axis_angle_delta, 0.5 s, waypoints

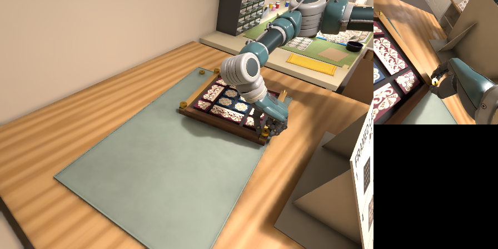R 414 -9 60, -4 1 -100, -97 -23 3, 16, tips 14 30 124, 24 59 125, 6 62 125, -10 43 56, -22 42 51. Base. Camera 477 551 522, 23 -71 -66, -94 -34 3

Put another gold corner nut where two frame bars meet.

position: 0.0 0.0 -0.3; gripper: 0.1; thumb: 0.2 1.6 -0.5; index: -0.1 -0.6 -0.2; middle: 0.0 -1.1 -0.5; ring: 0.0 0.0 0.0; little: 0.1 -0.1 0.1
base: 0.0 0.0 0.0
